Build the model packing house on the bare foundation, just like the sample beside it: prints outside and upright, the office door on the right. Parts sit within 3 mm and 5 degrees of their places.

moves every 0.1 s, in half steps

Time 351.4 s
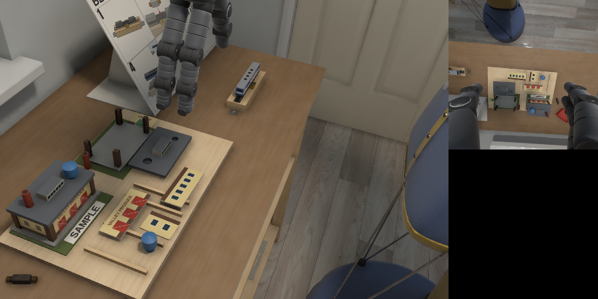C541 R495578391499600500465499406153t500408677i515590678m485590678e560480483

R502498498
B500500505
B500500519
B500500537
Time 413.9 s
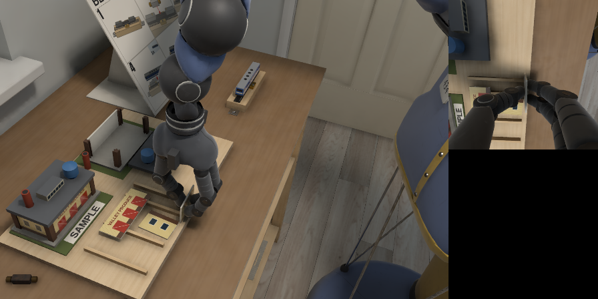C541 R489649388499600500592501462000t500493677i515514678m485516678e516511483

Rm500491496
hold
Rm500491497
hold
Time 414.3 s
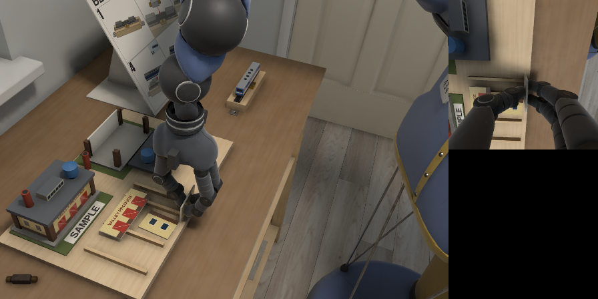C541 R489649388499600500592501462000t500494676i515514678m485515678e516511483

hold
R502480500t500516492i500486495m500487495
R498464506500494500500t500518491i500485494m500486494
R482460533500474500500
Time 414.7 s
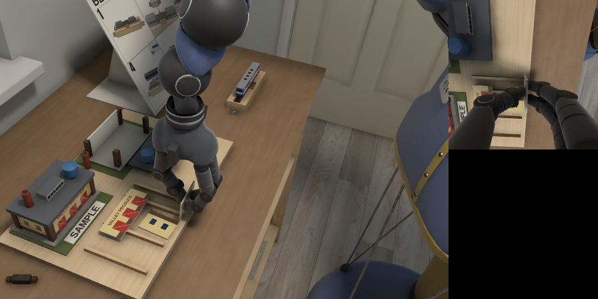C541 R489645389499600500593501464000t500494676i515513678m485515678e518509484

R465468562498452498500m500486494
R452472585496436496500i500485494e529474564
R447474592494428496500e531472563
R445474596496424496500e532474553
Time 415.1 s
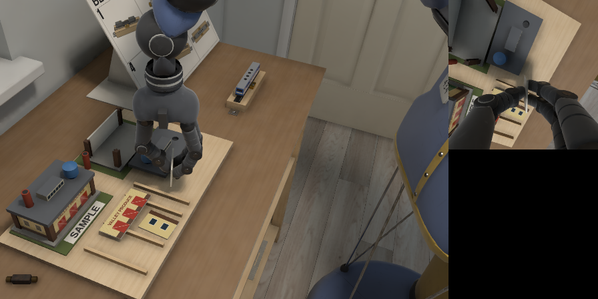C541 R480640406502600497600498506000t500494676i515513678m485515678e524503496

R445474596496424496500e529476540
R443474594498424496500e528476526
R445474594498424496500e523474510
R445476592498426494500e520474496
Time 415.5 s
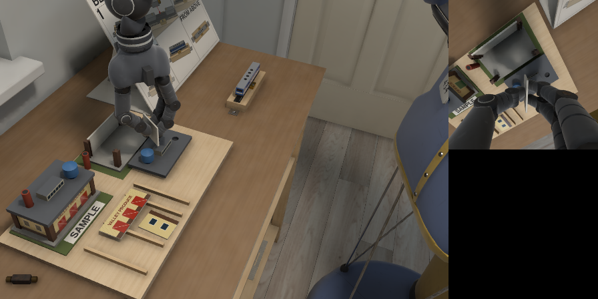C541 R469635424506600497585496552000t500494676i515513678m485515678e530498502

R447476590500430494500
R456480575502440496500e507488486
R468486556502454498500e496504500
R479496535502472500500e487516507
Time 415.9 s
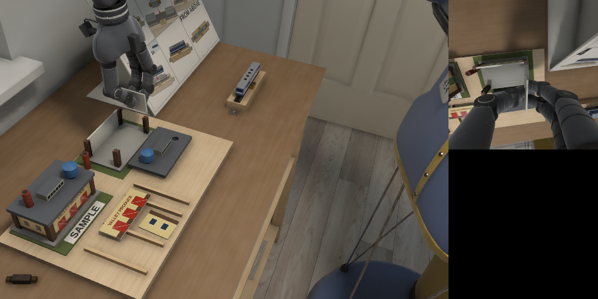C541 R458631443510599501549494587000t500494676i515513678m485515678e533494502

R491508515502486500500e483522509
R498512504502494500500e481524509
R500510498e483524511
R502504498e485524513
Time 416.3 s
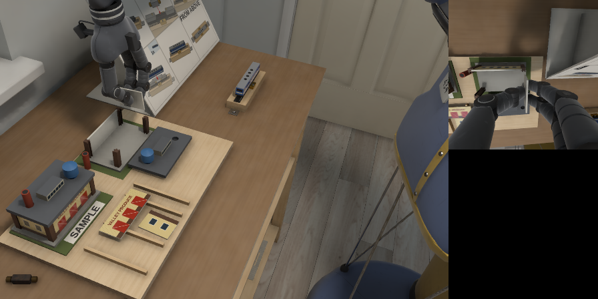C541 R456633445510599503543493590000t500494676i515513678m485515678e530498504

Re487522513
R502500498
hold
R502498496
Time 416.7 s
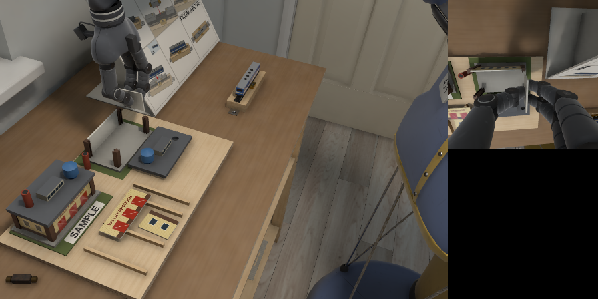C541 R456634446510599503543493590000t500494676i515513678m485515678e529501506

hold
hold
hold
R500506498500498500500e489518507
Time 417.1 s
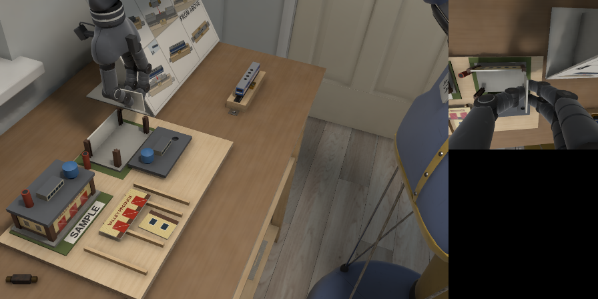C541 R456634445510599503543493590000t500494676i515513678m485515678e529500506

R498512500e483528513
R498512500e483528515
R500506498e487524515
R502502498e487524515
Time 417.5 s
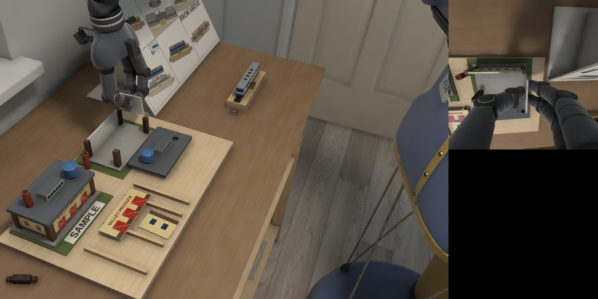C541 R456637446510599503542493590000t500494676i515513678m485515678e526505509

R502500498e487524513
R502500496500498500500e487524509
R500500496500496500500e487524507
R500498496500496500500e487522507
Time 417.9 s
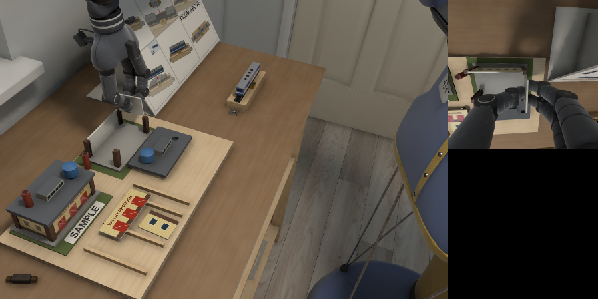C541 R456637445510599503541493591000t500494676i515513678m485515678e525509512

R500498496500496500500e487520507
R500500498502500502500e489522511
R502502498502502506500e491522513
R504502498503502508500e497512512
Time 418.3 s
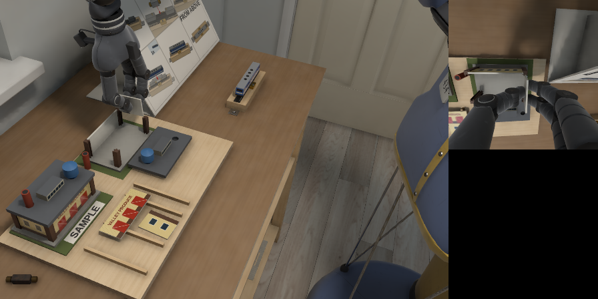C541 R456638446508600504541493591000t500495676i515514678m485515678e523512514

R504500496504502506500
R504498496502498504500
R504498498502496502500
R504498500502494502500
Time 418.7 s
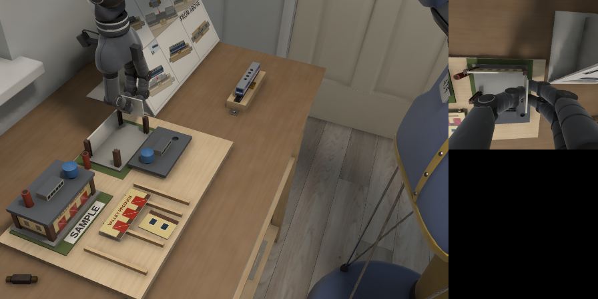C541 R456638445505600506540493591000t500495676i515514678m485515677e524512515

R504498498500494504500
R504498498500500504500
R504498496502504504500
R502500496502504504500
